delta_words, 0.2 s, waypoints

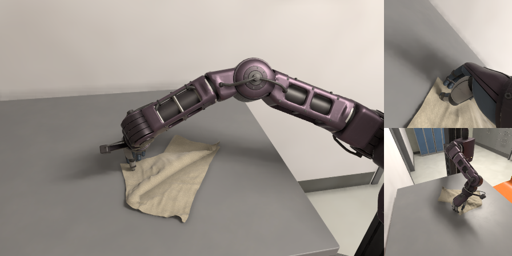R -140 583 667, 0 100 0, -32 0 95, 17, tips 12 25 104, 18 54 105, 4 54 105, -10 54 103, -23 56 92. Camera 1327, 2 57 82, 100 -4 0

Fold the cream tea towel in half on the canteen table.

R down 4 tipaway 0t500501500i500500500m500500500r500500500l500500500
